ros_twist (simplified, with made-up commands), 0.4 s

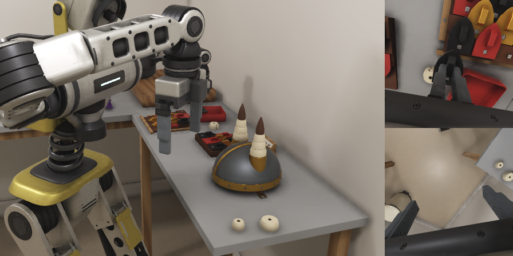R 378 -140 335, 0 0 -100, 0 100 0, 110. L 19 694 84, -1 -1 -100, -69 73 -1, 11. Base. Camera 733 -812 651, -41 83 -37, 89 45 2

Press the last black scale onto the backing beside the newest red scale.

right_twist: {linear: {x: 0.000, y: 0.000, z: 0.000}, angular: {x: 0.00, y: 0.00, z: 0.00}}
right_gripper: {position: 0.110}
left_twist: {linear: {x: -0.206, y: 0.082, z: -0.014}, angular: {x: 0.01, y: 0.01, z: 0.06}}
left_gripper: {position: 0.000}
cmd_vel: {linear: {x: 0.000, y: 0.000}, angular: {z: 0.000}}
